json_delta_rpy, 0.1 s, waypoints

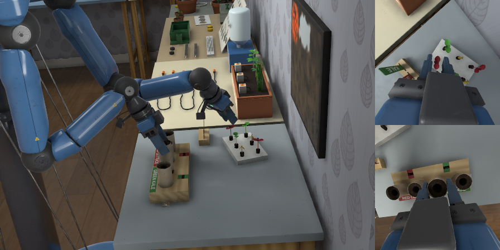R 405 -89 136, 41 0 -91, -1 -100 0, 45. L 626 142 104, 42 33 -85, 61 -79 0, 28. Base. Camera 561 -1430 880, -5 89 -45, 100 1 -9

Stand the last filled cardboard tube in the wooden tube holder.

{"right": {"position": {"x": -0.1, "y": 0.0, "z": -9.7}, "rotation": {"roll": 0.0, "pitch": 0.0, "yaw": -0.1}, "grip": 0.45}, "left": {"position": {"x": 2.2, "y": -1.9, "z": -9.2}, "rotation": {"roll": 0.0, "pitch": 0.0, "yaw": -0.1}}, "base": {"forward": -0.4, "left": 0.0, "turn_left": 0.0}}
